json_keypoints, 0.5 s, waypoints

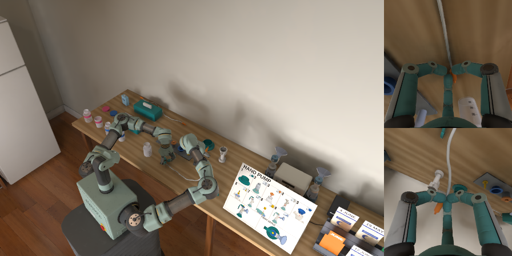R 613 -96 180, 57 4 -82, -7 100 0, 0, tips 0 -13 132, 6 2 135, -5 1 134. L 501 123 16, 0 0 -100, -94 -35 0, 11, tips 0 16 131, 11 -5 130, -10 -6 130. Base. Camera -306 -902 1468, 53 52 -67, 71 -70 1
{"right": {"points": [544.5, -101.2, 278.5, 613.8, -106.3, 180.1, 612.4, -86.2, 180.1], "thumb": [0.0, -13.3, 132.2], "index": [5.8, 2.1, 134.5], "middle": [-4.6, 1.0, 134.1]}, "left": {"points": [500.8, 123.3, 135.6, 486.1, 117.7, 15.7, 514.9, 128.3, 15.6], "thumb": [0.0, 16.4, 131.2], "index": [10.6, -4.9, 130.0], "middle": [-10.5, -5.7, 130.3]}, "base": [0.0, 0.0, 0.000]}

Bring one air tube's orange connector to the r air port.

{"right": {"points": [544.4, -102.2, 278.8, 613.9, -110.2, 180.5, 612.1, -84.5, 180.5], "thumb": [0.0, -0.6, 123.5], "index": [-13.1, -7.7, 116.3], "middle": [14.4, -8.7, 115.7]}, "left": {"points": [500.0, 123.3, 136.4, 474.2, 113.5, 16.5, 525.3, 132.3, 16.3], "thumb": [0.0, 25.4, 132.2], "index": [22.1, -12.4, 132.6], "middle": [-21.2, -12.5, 132.7]}, "base": [0.1, -0.6, 0.000]}
